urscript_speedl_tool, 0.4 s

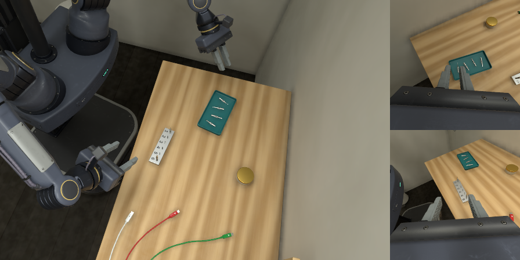R -100 818 342, 50 55 67, 78 4 -62, 58. L 194 825 681, 48 75 -46, -73 5 -69, 19. Camera 988, 10 88 46, 99 -12 0

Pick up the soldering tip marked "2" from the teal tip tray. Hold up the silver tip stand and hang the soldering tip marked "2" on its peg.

speedl(in_tool([-0.052, 0.111, 0.108, 0.35, -0.52, -0.42]), a=5) # right
rq_move(121) # right
speedl(in_tool([-0.017, 0.015, 0.163, 0.06, -0.66, -0.28]), a=5) # left
rq_move(211) # left
